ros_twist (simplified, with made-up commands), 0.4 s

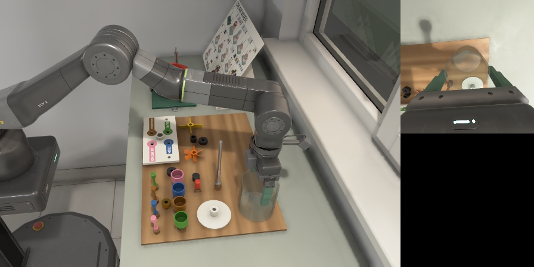R 765 -223 107, 0 0 -100, 0 -100 0, 99. Base. Camera 542 -761 773, 10 74 -66, 99 -12 0

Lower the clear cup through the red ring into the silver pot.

twist: {linear: {x: -0.004, y: 0.040, z: 0.077}, angular: {x: 0.00, y: 0.00, z: 0.00}}
gripper: {position: 0.093}
cmd_vel: {linear: {x: 0.000, y: 0.000}, angular: {z: 0.000}}
